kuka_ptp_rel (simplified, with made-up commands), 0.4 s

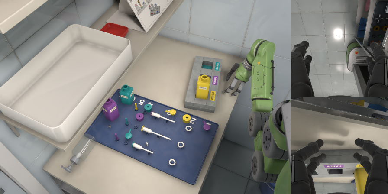R joints 68 -1 77 44 136 155 -49, 333 -594 891, 33 9 -94, -26 97 0, 66, tips 18 -42 146, 18 41 146, -18 41 146, -18 -41 146. L joints 23 -17 84 43 56 -143 123, 467 359 810, 0 0 -100, 0 -100 0, 126, tips 18 74 147, 18 -74 147, -18 -74 147, -18 74 147. Torso joints 595. Base. Camera 189 321 1873, 37 -52 -77, -86 -51 -7

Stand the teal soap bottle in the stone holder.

R: PTP_REL {A1 -6.24, A2 11.49, A3 -5.96, A4 -3.24, A5 0.43, A6 1.40, A7 7.02}
R: GRIP(69.7)
